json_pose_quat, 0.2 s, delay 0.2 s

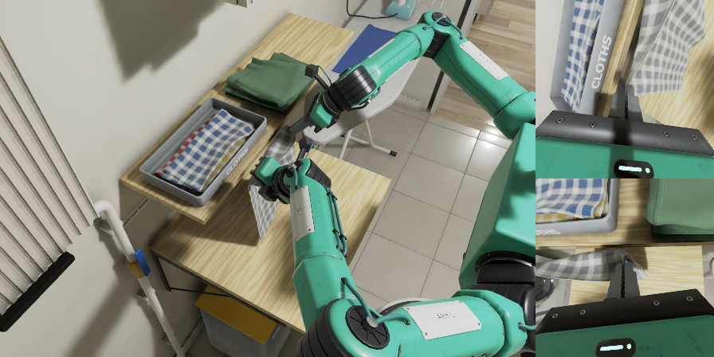R 633 -29 329, 61 19 -77, 19 -98 -9, 2. L 633 171 328, 72 -24 -65, -69 -14 -71, 2. Base. Camera 285 716 1110, 32 -55 -77, -87 -50 -1
{"right": {"position": [0.633, -0.029, 0.329], "rotation": [0.077, -0.937, -0.076, -0.332], "gripper": 0.002}, "left": {"position": [0.633, 0.171, 0.328], "rotation": [0.178, -0.654, 0.632, -0.375], "gripper": 0.002}, "base": [0.000, 0.000, 0.000]}

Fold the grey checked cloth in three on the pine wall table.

{"right": {"position": [0.650, -0.027, 0.289], "rotation": [0.073, -0.923, -0.096, -0.365], "gripper": 0.004}, "left": {"position": [0.654, 0.176, 0.288], "rotation": [0.218, -0.627, 0.637, -0.391], "gripper": 0.000}}
